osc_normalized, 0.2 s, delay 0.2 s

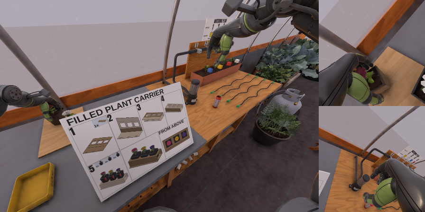R 479 -298 1157, 24 0 -97, 97 0 24, 25, tips 15 20 124, 15 75 125, 6 44 74, -10 40 66, -22 39 60. L 644 437 874, 0 0 -100, -100 -7 0, 74, tips 15 -2 124, 21 -92 126, 4 -92 125, -12 -92 122, -27 -90 109. Base. Camera 105 -18 1286, 75 -16 -64, -21 -98 0

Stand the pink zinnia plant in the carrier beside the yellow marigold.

[0.000, 0.000, 0.000, 0.000, 0.000, 0.000, 0.48, 0.000, 0.000, 0.000, 0.000, 0.000, 0.000, 0.000, 0.000, 0.000, 0.000, 0.000, 0.000, 0.000, 0.000, 0.000, 0.000, 0.000, 0.000, 0.000, 0.000, 0.000, -0.01, 0.000, -0.006, 0.000, 0.000, 0.007, 0.000, 0.000, 0.000, 0.001, 0.000, 0.016, 0.000, 0.000, 0.000, 0.000, 0.000, 0.000, 0.000]
